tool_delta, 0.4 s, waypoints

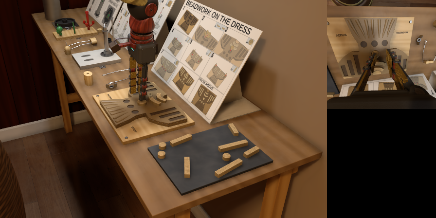R -73 515 965, -7 99 12, -44 -14 89, 32. Camera 579, 0 52 86, 100 0 0

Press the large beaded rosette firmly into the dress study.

R501499508498500500500
